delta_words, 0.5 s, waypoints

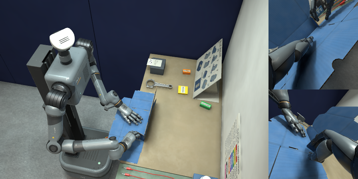R -47 1567 883, 30 87 39, 54 -50 68, 31, tips 17 23 123, 26 71 124, 6 70 125, -15 71 121. L -79 1640 1075, 20 97 -13, -81 24 54, 28, tips 58 -103 74, 33 -143 96, 6 -153 101, -22 -144 97. Base. Camera 2406, -2 77 64, 100 2 0

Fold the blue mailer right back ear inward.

R right 40 down 3 away 52 tipaway 0 open 1t500500500i500500501m500500501r500500500 L left 2 down 13 away 4 tipaway 2 tipleft 4 close 15t500501501i500501500m500525521r500500501 B500500500
